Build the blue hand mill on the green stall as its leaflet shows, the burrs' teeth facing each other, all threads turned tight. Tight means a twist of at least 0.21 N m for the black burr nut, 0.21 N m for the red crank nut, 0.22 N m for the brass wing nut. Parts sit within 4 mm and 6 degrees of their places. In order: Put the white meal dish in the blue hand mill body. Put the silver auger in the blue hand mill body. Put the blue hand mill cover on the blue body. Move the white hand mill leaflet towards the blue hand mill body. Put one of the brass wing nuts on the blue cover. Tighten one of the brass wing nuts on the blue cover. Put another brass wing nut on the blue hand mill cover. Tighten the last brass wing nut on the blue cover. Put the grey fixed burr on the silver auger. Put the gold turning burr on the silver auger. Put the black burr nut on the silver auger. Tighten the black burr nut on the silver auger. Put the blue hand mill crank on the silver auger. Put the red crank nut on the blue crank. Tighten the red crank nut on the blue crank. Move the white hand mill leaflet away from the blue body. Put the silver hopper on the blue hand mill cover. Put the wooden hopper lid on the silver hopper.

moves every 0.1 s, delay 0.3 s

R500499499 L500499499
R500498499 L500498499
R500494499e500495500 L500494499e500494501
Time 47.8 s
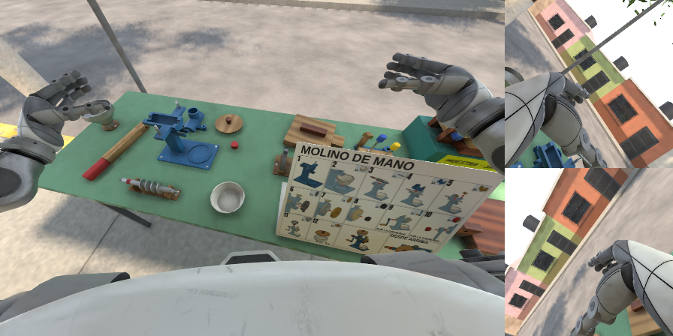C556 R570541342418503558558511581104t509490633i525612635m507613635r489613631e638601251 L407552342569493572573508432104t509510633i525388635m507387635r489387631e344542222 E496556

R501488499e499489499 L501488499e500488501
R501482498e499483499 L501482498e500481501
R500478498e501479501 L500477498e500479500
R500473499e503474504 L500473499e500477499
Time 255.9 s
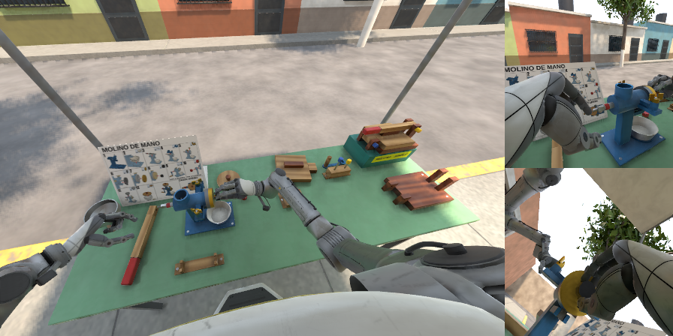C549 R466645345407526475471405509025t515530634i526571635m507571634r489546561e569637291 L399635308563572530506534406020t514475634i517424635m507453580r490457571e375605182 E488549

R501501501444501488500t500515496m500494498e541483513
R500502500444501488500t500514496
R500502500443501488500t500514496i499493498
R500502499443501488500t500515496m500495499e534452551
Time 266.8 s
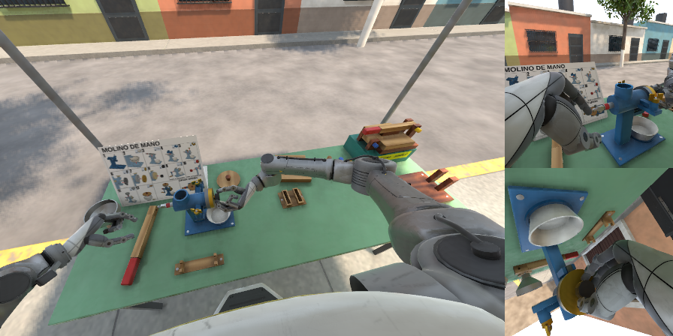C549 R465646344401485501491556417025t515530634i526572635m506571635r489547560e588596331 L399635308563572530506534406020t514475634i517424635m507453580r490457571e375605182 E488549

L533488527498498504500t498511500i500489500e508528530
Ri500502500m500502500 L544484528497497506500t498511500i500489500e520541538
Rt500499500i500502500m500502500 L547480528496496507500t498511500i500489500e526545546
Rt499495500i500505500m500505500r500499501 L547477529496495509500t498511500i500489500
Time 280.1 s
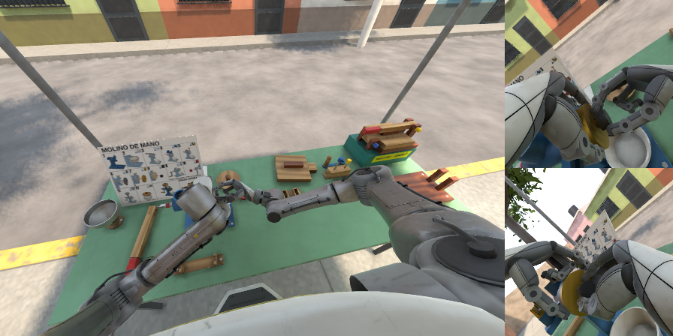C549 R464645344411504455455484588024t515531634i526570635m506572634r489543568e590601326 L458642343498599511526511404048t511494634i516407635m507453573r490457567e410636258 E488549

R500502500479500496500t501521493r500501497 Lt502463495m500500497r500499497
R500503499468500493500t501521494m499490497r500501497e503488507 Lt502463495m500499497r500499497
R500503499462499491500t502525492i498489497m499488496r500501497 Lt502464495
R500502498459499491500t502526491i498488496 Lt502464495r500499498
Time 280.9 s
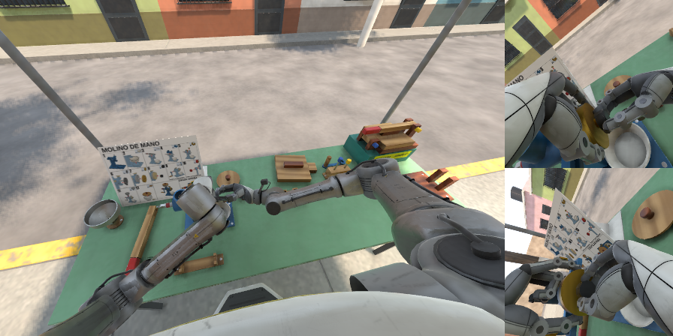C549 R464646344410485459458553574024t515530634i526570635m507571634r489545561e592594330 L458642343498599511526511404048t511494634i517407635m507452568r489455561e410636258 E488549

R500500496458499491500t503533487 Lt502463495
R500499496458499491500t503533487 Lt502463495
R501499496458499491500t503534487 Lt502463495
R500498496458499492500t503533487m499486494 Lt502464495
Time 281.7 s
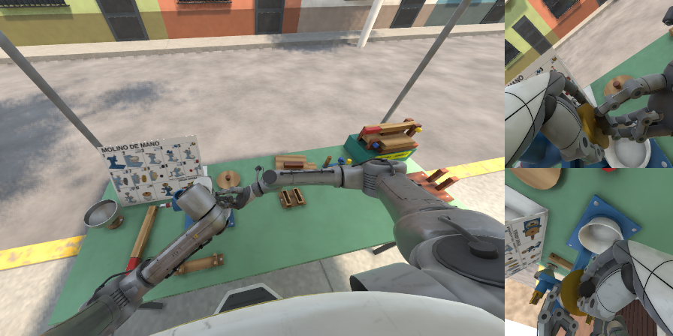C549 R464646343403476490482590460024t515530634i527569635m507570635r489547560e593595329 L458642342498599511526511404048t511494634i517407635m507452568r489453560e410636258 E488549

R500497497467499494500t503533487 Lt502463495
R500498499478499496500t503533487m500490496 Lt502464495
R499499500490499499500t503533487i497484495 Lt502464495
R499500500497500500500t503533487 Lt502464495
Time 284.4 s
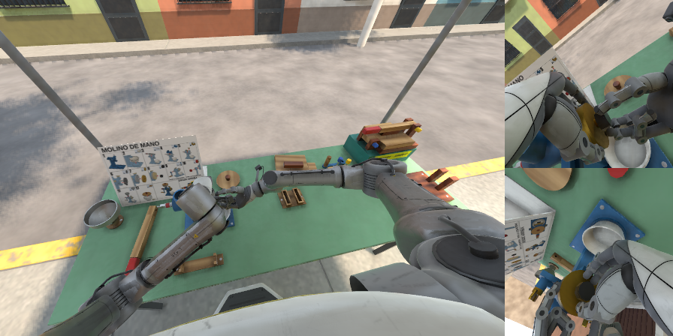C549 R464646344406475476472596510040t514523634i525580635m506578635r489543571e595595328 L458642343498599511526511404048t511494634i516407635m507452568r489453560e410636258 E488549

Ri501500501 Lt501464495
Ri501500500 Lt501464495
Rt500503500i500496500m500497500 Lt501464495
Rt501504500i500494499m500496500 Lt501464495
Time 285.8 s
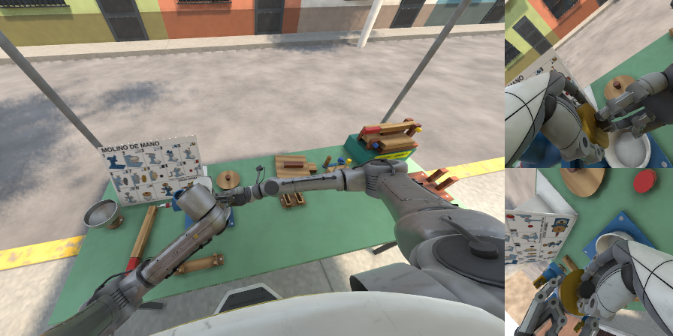C549 R464646344407475473470593519025t515530634i526572635m507571635r489543570e595595328 L458642343498599511526511404048t511494634i517407635m507452568r489453560e410636258 E488549

R500499498493500499500t502522493m500491497r500500497 Lt501464495
R500499497482500497500t502522493r500500497 Lt501464495
R500499496473500495500t502522493r500501497 Lt501464495
R500499496467500493500t502522493r500501497 Lt501464495
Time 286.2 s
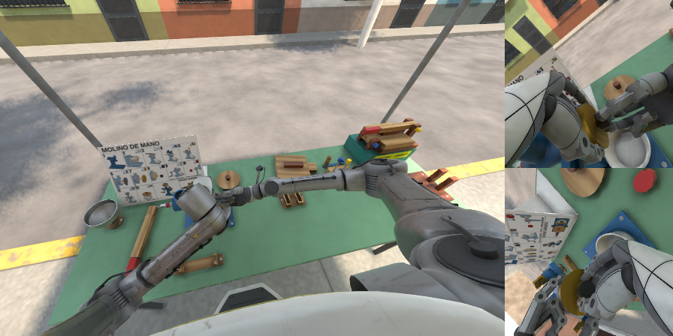C549 R464646344407475474470594516025t515530634i526571635m507570634r489543566e595595328 L458642343498599511526511404048t511494634i517407635m507452568r489453560e410636258 E488549

R500499497464499492500t502525492i498487496m499490497r500501497 Lt501464495
R499498498462499493500t502529490i497485495m499489496r500501498 Lt501464495
R499498499462500493500t503532488i497483495m500489496 Lt501464495
R499498498462499493500t503531488r500502499 Lt501464495
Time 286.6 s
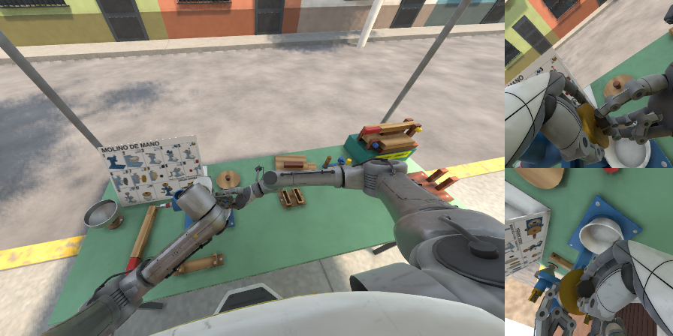C549 R464646343404475486480594473023t515530634i527571635m507568634r489544562e593595329 L458642343498599511526511404048t511494634i517406635m507452568r489453560e410636258 E488549

R499497497466499493500t503532487e487500506 Lt501464495i503537493
R499497497471499495500t503532487i495485494m499487495 Lt501463495
R499498499480499497500t503532487m499488495 Lt501464495
Rt503532487 Lt501464495
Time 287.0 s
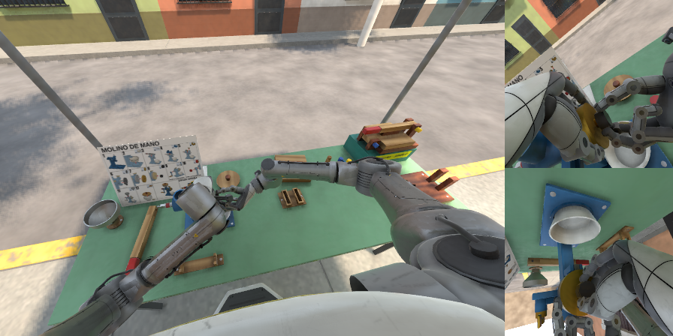C549 R464645343402482498488569428023t515530634i528570635m507569634r489546560e589595330 L458642342498599510526510404048t511494634i517407635m507452568r489453560e410636258 E488549

Rt503532488 Lt501464495
Rt503532488 Lt501464495
Rt503530489i496485495m499489496 Lt501466495i503535494
Rt501515496i498493498m500495498 Lt500483499i501517499
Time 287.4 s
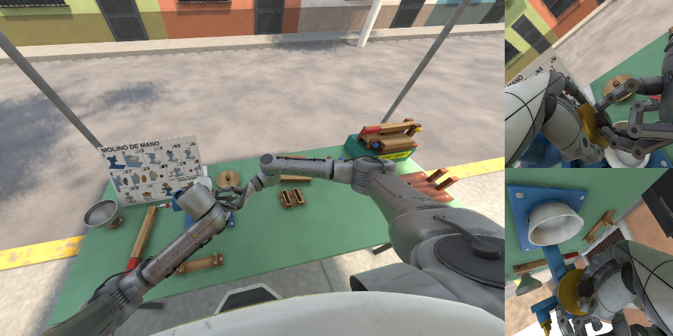C549 R464645343401485500491557418023t515530634i527570635m506569634r489547560e587596331 L458642343498599510526510404048t511494634i517406635m507452568r489453560e410636258 E488549

Rt500500499i501500500m501500500 Lt500501500i499500500
Rt500499500i500501500m500501500 Li500499500
Lt500501500
Ri499501500m500501500
Rt500500499i500501500m500501500 Lt500501500i500499500
Rt499496499i500506500m500506500r500499501 Lt499504500i500495500m500501502r500501501
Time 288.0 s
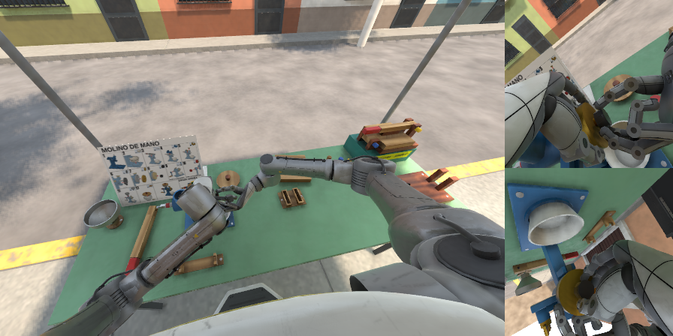C549 R464645343401485500491556418028t515528634i527572635m507571634r489547560e587596331 L458643343498599511526511404053t511497633i517404635m507451567r489453560e410636258 E488549

Rt499491500i500510500m500511501r500498505 Lt499508500i500490500m500500503r500502505
Ri499513500m500511500r500499506 Lm500501510r500501505
Ri499513500m500505500r500499506 Lt500503500r500501506
Rt500499500i498511500m500502500r500499506 Lm500500514r501501506
Ri499509501 Lm500499512
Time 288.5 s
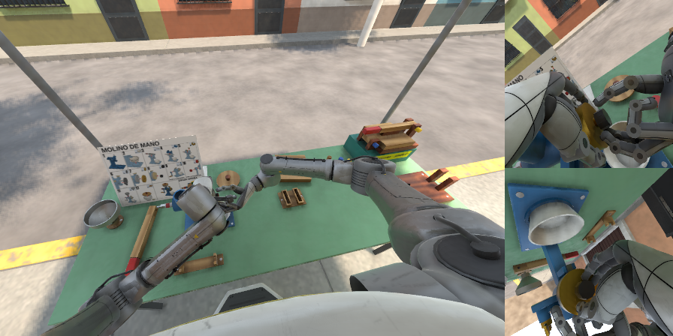C549 R464645343401485501491556417043t514521634i526578635m507580635r489545565e587596331 L458643342498599511526511404064t510504633i517395635m507452569r489455564e410636258 E488549

R505500500m500500501r500499503 L499498500i500501500m500498513r500501504
R515500502i500506501 L499489500m499498511r500501502e500497510
R524501503505499499500i501498500 L499479500m499498509e501495516
R528501500513496499500i501493500 L500470499m500500501e504493520
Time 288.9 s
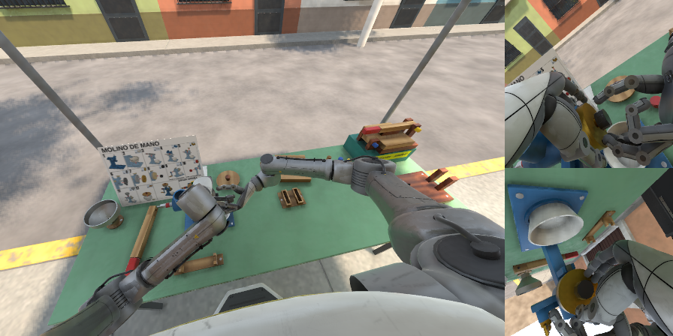C549 R465645344401485500491556417049t513519634i525588635m507582635r489544570e588596331 L458642343497599511526512404064t510504633i517394635m507454580r489456570e410636259 E488549

R526501496522492499500i501493500 L499465499502502497500m500501495
R519502492527490499500 L495463500505505491500m500501493
R514503491530490499500i500498500 L488466503508508485500
R512503490530490498500e510477506 L483470505511511480500
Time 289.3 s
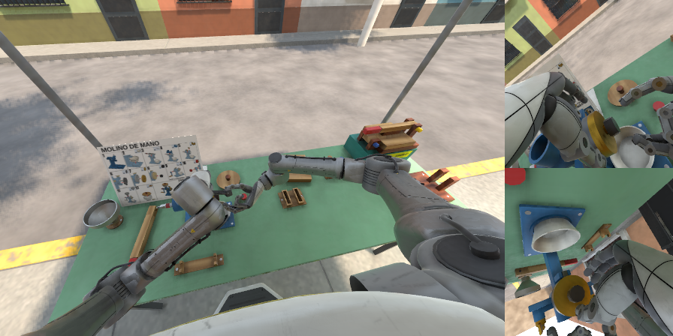C549 R477646343401487490497573432047t513519634i526583635m507582636r489543571e596591329 L458629343501599513524512404064t510504633i517395635m506453584r489457571e410634264 E488549

R512502490530490498500e509474507 L481476506512512477500
R512502490530490498500 L480483507513513476500
R513502490530490498500 L478490510513512476500
R514502490530490498500 L476494512513511477500
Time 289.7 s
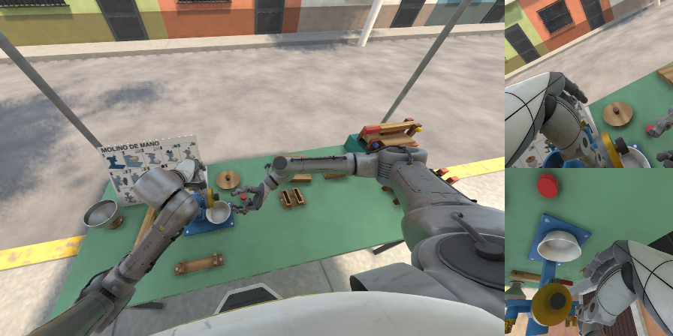C549 R483648339404496473506593465046t513519634i526582635m507582636r489543571e602582331 L454618345528593523515519403064t510504633i517395635m506453581r489457571e402634256 E488549

R514502490530490498500 L476495512511508482500
R513501489530490499500e517501488 L480494510507504489500
R513501489530491499500e523518477 L488494507503502495500
R514502488530491499500
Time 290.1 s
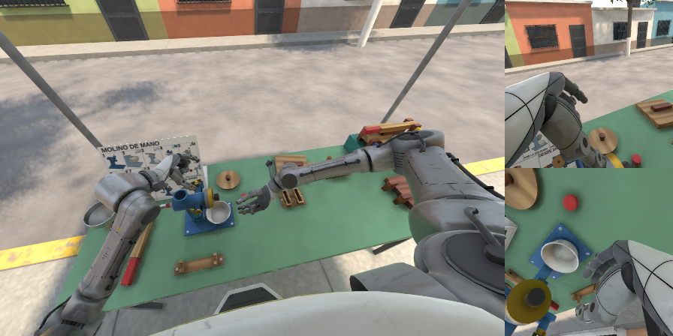C549 R489650335409513460510599510046t513519634i526582635m507582636r489543571e606572332 L446614351558576530507532405064t510504633i517395635m506453581r489457571e392632242 E488549

R514502488530491500500 L500499500501500499500
R514502488530491500500
R514503488530491499500
R513504488530491499500
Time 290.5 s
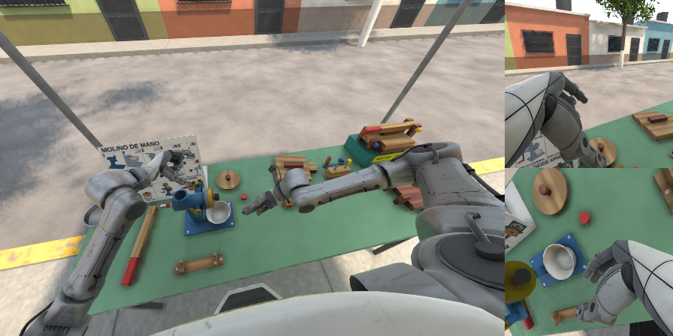C549 R495651329417536457506582557046t513519634i526582635m507582636r489543571e616580321 L443612353562572531506535406064t510504633i517395635m506453581r489457571e389630241 E488549

R513504488530491499500
R514504488530491499500e515521464
R514504488530490500500e515519463
R514505487530490500500e514520459
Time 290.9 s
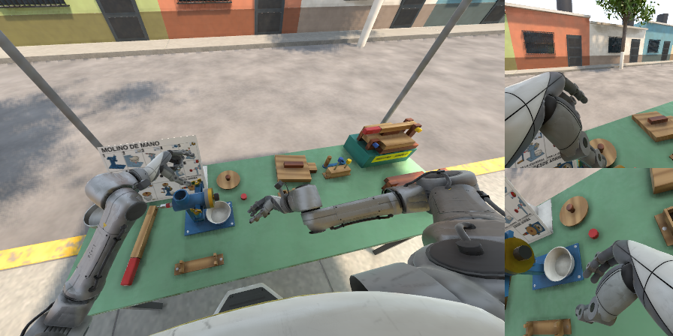C549 R500653326423553464498554584046t513519634i526582635m507582636r489543571e623590307 L443612353562572531506535406064t510504633i517395635m506453581r489457571e389631241 E488549

R514505487530491499500e513520455
R514505487530491499500e512519451
R514505488530491500500e510520447
R514505488529491500500
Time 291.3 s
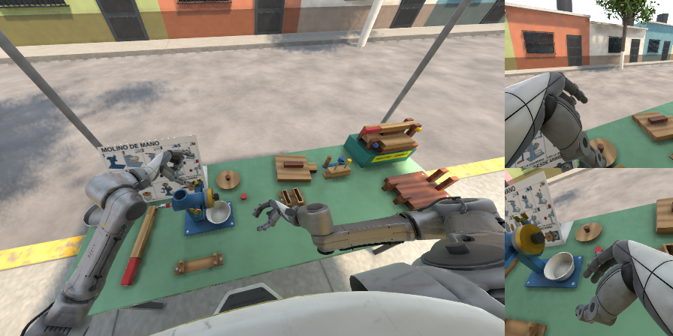C549 R506655320429568482482508598046t513519634i526582635m507582636r489543571e629597292 L443612353562572531506535406064t510504633i517395635m506453581r489457571e389631241 E488549

R512506490524493499500
R510506492517495499500
R506504496510497500500
R503502499
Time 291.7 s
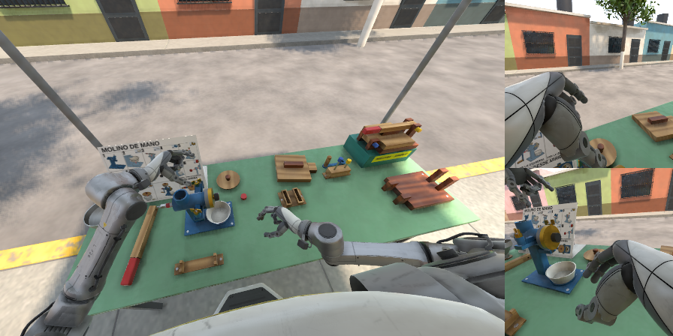C549 R511656317431572500469471591046t513519634i526582635m507582636r489543571e633604270 L443612353562572531506535406064t510504633i517395635m506453581r489457571e389631242 E488549

hold
hold
hold
R501500499
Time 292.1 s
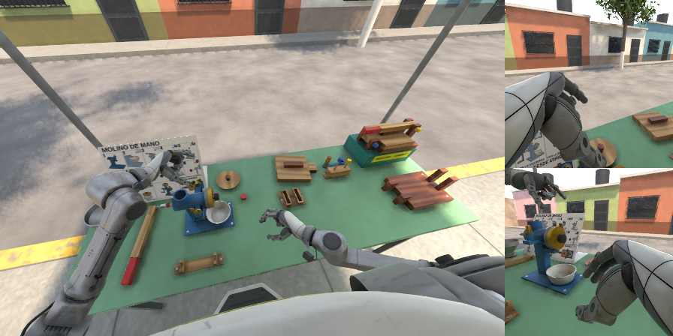C549 R513657316431572503468466588046t513519634i526582635m507582636r489543571e632608261 L443612353562572531507535406064t510504633i517395635m506453581r489457571e389631242 E488549

hold
B501496500
B501489500
B502482500
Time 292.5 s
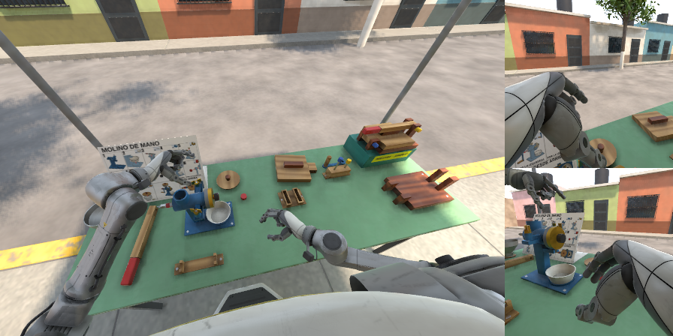C549 R513657316431572503468466588046t513519634i526582635m507582636r489543571e632608260 L443612353562572531507535406064t510504633i517395635m506453581r489457571e389631242 E488549

B502475500
B503468500
B504462500
B505456500
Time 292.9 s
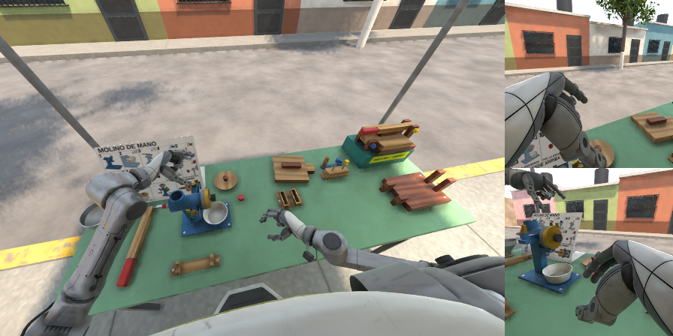C549 R513657316431572503468466588046t513519634i526582635m507582636r489543571e631608260 L443612353563572531507535406064t510504633i517395635m506453581r489457571e388631241 E488549

B505450500
L501499499 B506445500
B506440500
B506436500
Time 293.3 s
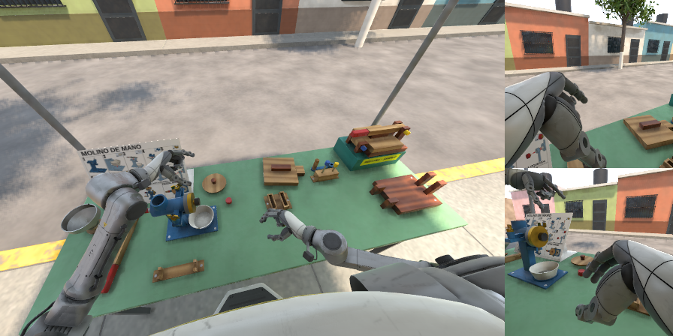C549 R513657316431572503468466588046t513519634i526582635m507582636r489543571e633608260 L443612353563572531507535406064t510504633i517395635m506453581r489457571e390631242 E488549

B507433500
B507430500
B507428500
B507426500
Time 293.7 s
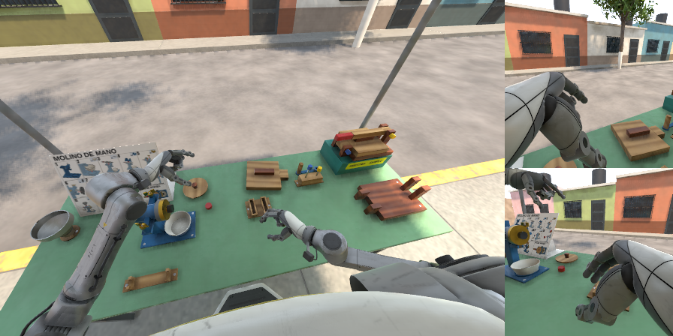C549 R513657316431572503468466588046t513519634i526582635m507582636r489543571e632608260 L443612353562572531507535406064t510504633i517395635m506453581r489457571e389631242 E488549

B508426500
B508426500
B508427500
B507428500
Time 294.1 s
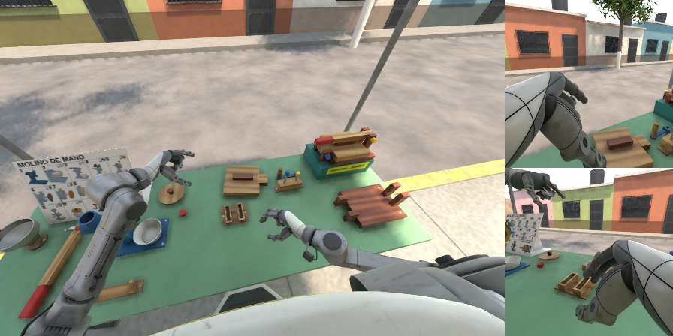C549 R513657316431572503468466588046t513519634i526582635m507582636r489543571e632608260 L443612353562572531506535406064t510504633i517395635m506453581r489457571e389631242 E488549

B507430500
B507433500
B506437500
B506441500
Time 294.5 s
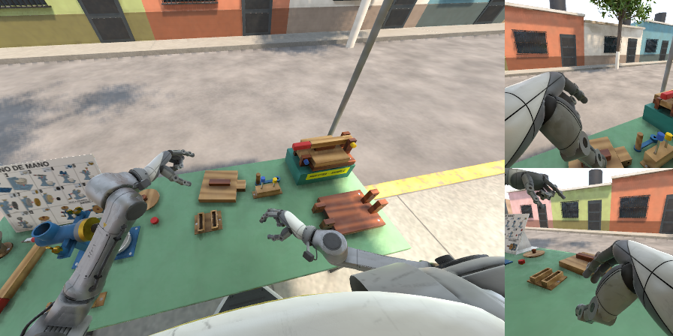C549 R513657316431572503468466588046t513519634i526582635m507582636r489543571e628608259 L443612353562572531506535406064t510504633i517395635m506453581r489457571e386631240 E488549

B506446500
B505451500
B504457500
B504463500
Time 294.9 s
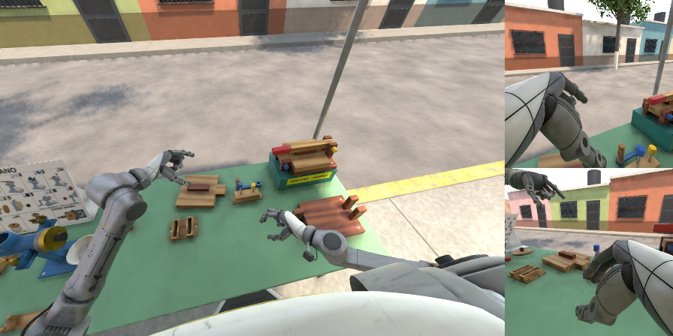C549 R512657316431572503468466588046t513519634i526582635m507582636r489543571e632608260 L442612353562572531506535406064t510504633i517395635m506453581r489457571e389631241 E488549

B503470500
R498499499 B502477500
B501484500
B501491500
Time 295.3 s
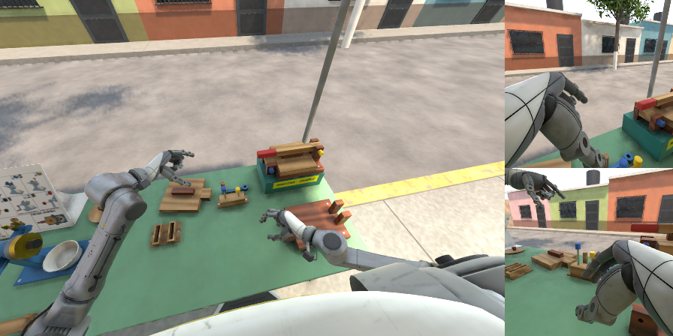C549 R512657316431572503468466588046t513519634i526582635m507582636r489543571e631608260 L442612353562572531506535406064t510504633i517395635m506453581r489457571e388631241 E488549

hold
hold
hold
hold
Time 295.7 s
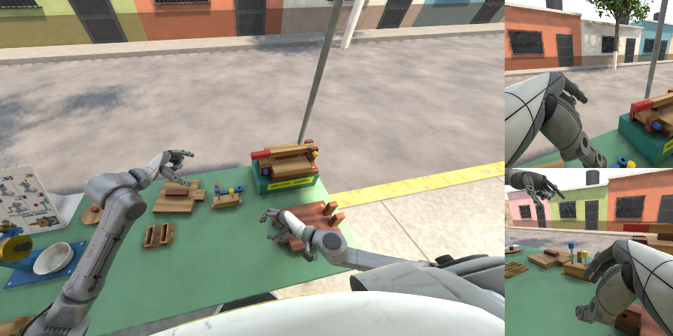C549 R512657316431572503468466588046t513519634i526582635m507582636r489543571e632608260 L442612353562572531507535406064t510504633i517395635m506453581r489457571e389631241 E488549

hold
hold
Li501499500m500500503
Lt500502500i503497500m499498520
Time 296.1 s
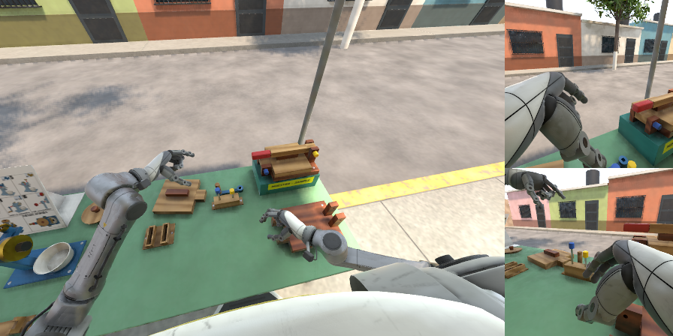C549 R513657316431572503468466588046t513519634i526582635m507582636r489543571e632608260 L443612353562572531507535406064t510504633i517395635m506453581r489457571e389631242 E488549

Lt499504500i507495500m499476544
Lt499506500i507495500m500449548
Li506496500m501439532
Lm501462510
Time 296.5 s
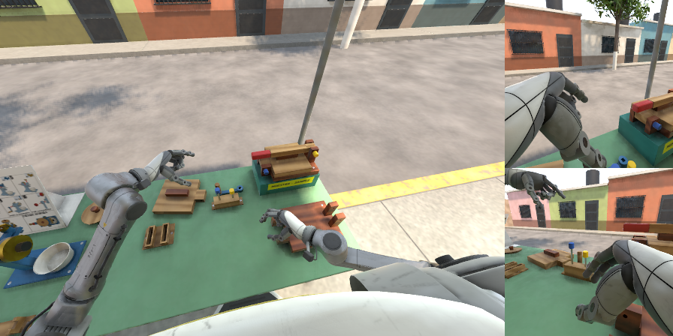C549 R513657316431572503468466588046t513519634i526582635m507582636r489543571e632608260 L443612353562572531507535406069t509506633i520391635m505450604r489457571e389631242 E488549

Li501500500m501480500
hold
L500500499t501496501i500499500m500502500
L505506503500505503500t501492501i500503500m500508500
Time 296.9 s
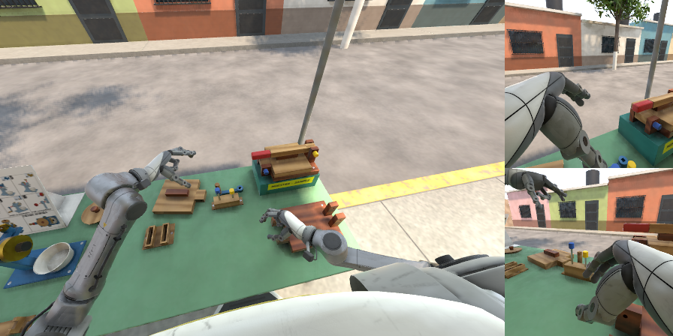C549 R513657316431572503468466588046t513519634i526582635m507582636r489543571e632608260 L443612353562572531507535406103t509510633i526389635m506392635r489457571e389631242 E488549

L512512508501511507500t502489501i500507500m500512500
L519517513501517512500t502489500i500509500m500511500
L524519517501521516500t502490500i500510500m500511500
L527518519501524517500t502490500i500510500m500511500
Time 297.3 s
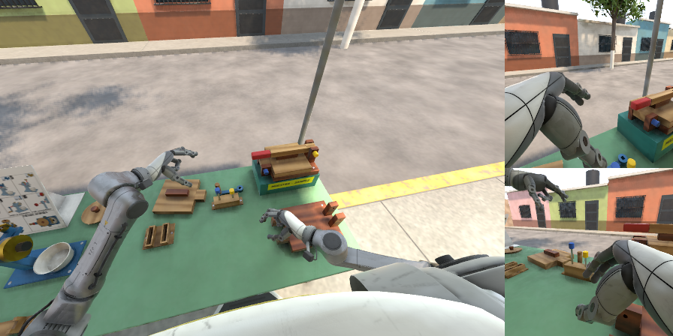C549 R513657317431572503468466588046t513519634i526582635m507582636r489543571e632608260 L445615355561575527498535406091t510502634i526393636m507396635r489457571e387629245 E488549

L529515520502525517500t502490500i500510500m500511500
L530514519502526518500t502489500i500510500m500511500
L531516519501526519500t501491500i500511500m500505500
L530520519501525518500t500497500i500505500m500504500e517474555
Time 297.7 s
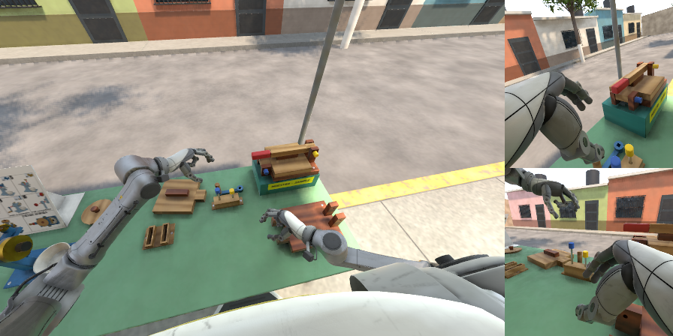C549 R513657316431572503468466588046t513519634i526582635m507582636r489543571e632608260 L457625363545589508454531416061t512488634i526408636m507412635r489457571e380617263 E488549

L531525519502525518500t500498500i500504500
L530533517502525517500
L528540516502524517500t500492499i500505499m500504499r500500498
L525545514502521515500t500499500i500502500m500501500r500500501
